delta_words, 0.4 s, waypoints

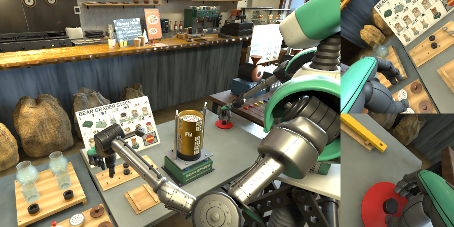R 388 746 1371, 1 100 0, -56 0 83, 46, tips 15 16 124, 21 77 125, 4 77 125, -13 78 122, -28 80 109. L -205 525 598, 0 100 -1, 57 0 -82, 37, tips 15 -21 125, 24 -73 126, 6 -73 125, -10 -40 66, -21 -39 59. Base. Camera 790, 1 45 89, 100 -1 0

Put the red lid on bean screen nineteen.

R right 1 down 15 tipaway 0 open 1t500499500m500500500r500500500l500500500 L right 0 close 1t500500500i500500500m500500501r500500500l500500499 B500500500
